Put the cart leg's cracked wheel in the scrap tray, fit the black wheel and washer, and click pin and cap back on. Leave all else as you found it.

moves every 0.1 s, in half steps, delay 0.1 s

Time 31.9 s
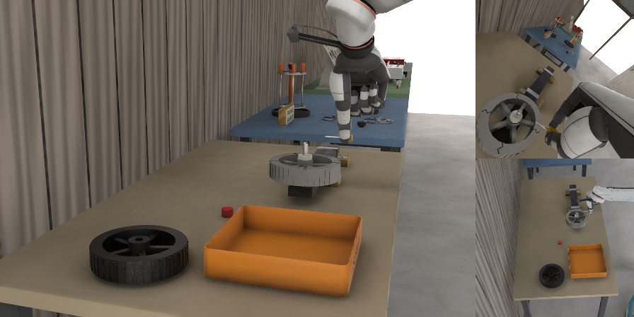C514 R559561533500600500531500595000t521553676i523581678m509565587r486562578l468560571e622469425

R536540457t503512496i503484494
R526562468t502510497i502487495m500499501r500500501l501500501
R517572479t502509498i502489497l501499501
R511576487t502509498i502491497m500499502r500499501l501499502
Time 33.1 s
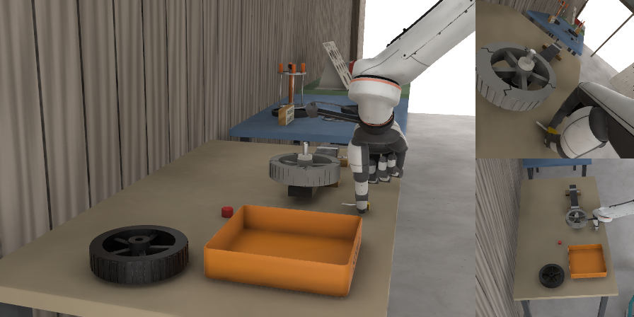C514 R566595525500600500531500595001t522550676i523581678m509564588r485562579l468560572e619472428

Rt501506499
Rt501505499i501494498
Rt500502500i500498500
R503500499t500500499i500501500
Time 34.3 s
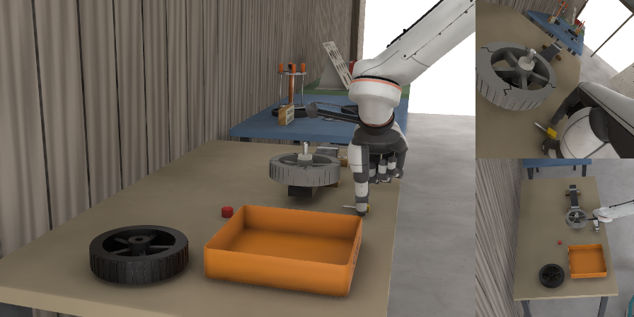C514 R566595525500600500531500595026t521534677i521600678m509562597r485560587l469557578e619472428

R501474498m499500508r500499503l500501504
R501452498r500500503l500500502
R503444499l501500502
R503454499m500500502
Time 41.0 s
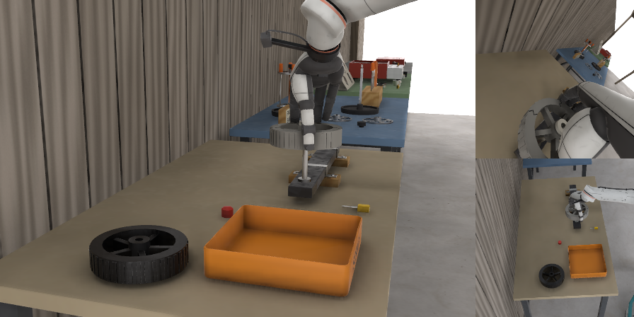C514 R536562544500600500499500600136t521485674i530654673m506650678r482648673l461646646e612481435

R497476461500492500500
R492488438500488500500
R486500422500484500500
R484506413500482500500
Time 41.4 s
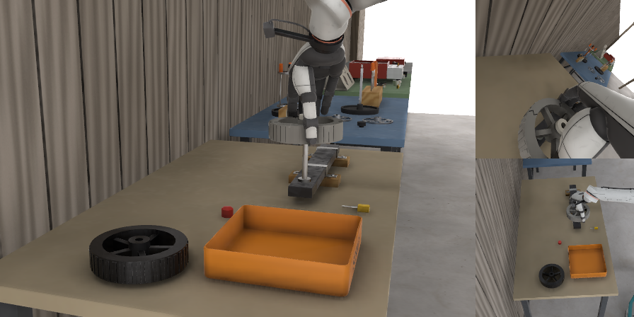C514 R534559532500600500490500600136t521485674i530654673m506650678r482648673l461646646e615473427

R485508406498482499500
R487510403498480499500t500519503m501488501
R486512400498480499500
R484514399498480499500
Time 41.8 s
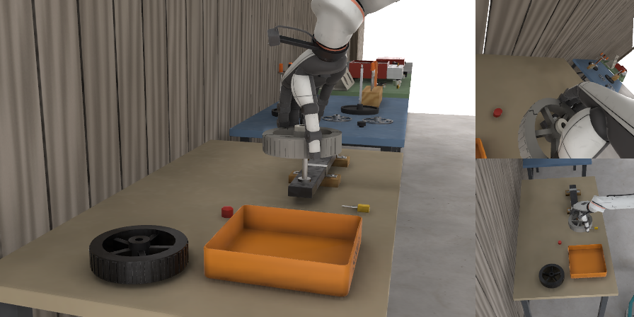C514 R530562512500600501476499597136t521487675i530655673m506651678r482648673l461646646e620466417

R484514399498480499500
R484514399497480501500t499516503i498485505m500486502
R484512399497480501500
R485514402498478499500
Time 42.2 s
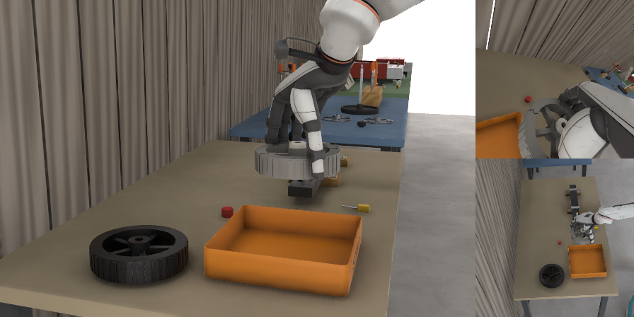C514 R526565490500600501461499592136t521487675i530656673m506651678r482648673l461646646e625461408

R484516404498480499500
R485520406497480501500
R485524411497482501500
R489532421498484499500
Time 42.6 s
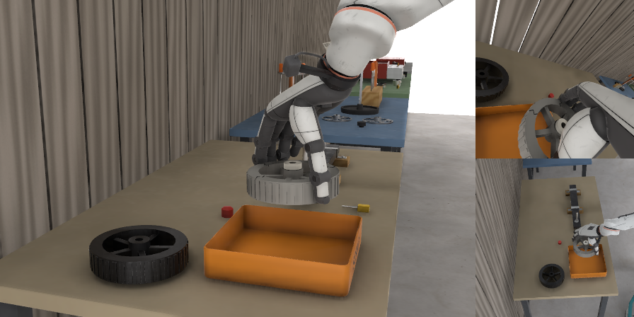C514 R522570469500600501448499585136t521486675i530655673m505651678r482648673l461646646e627459401

R489538435498486499500
R494540462497492501500
R500534487
R501518498
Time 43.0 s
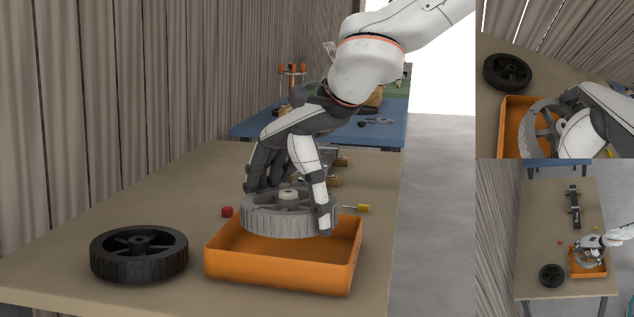C514 R520579460500600500442500582136t521486675i530655673m505651678r482648673l461646646e625460400

hold
Rt498517503i500485504m501487501
hold
hold
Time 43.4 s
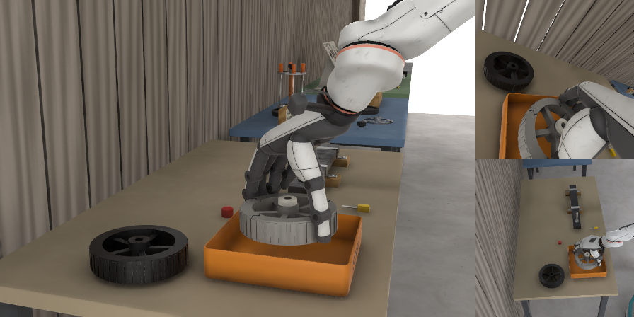C514 R520580460500600500442500582136t521486675i530655673m506651678r482648673l461646646e625460401

hold
R504498502
hold
hold
hold
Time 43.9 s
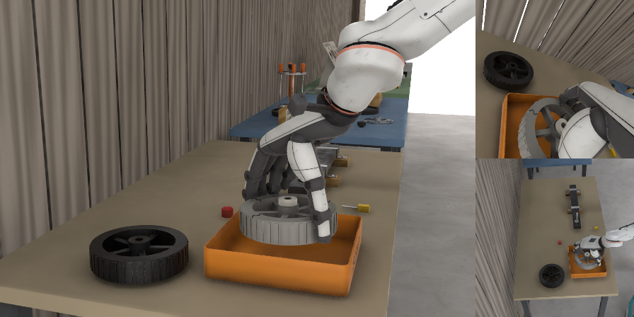C514 R520580460500600500442500582136t521486675i530654673m506651678r482648673l461646646e625460401

R505514494
R509534491
R508548493
R501546498
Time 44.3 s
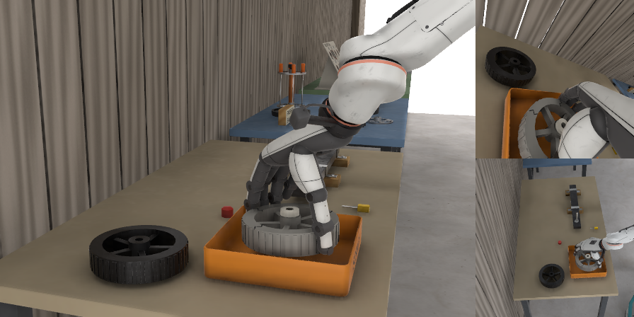C514 R521587459500600500442500582136t521486675i530654673m506651678r482648673l461646646e622461402

R503538499
R503522499
R503508499
Rt499516503i499486504m501486502
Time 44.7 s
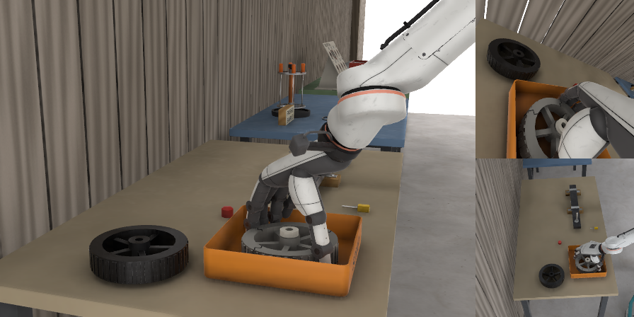C514 R521593459500600500442500582136t520486675i530654673m506651678r482648673l461646646e619463403

hold
hold
R502504501t500508502i499493502m500493501
Rt500501500i500500501m499500500
R504504500t500499500i500501499m500501499r500501500l500501499
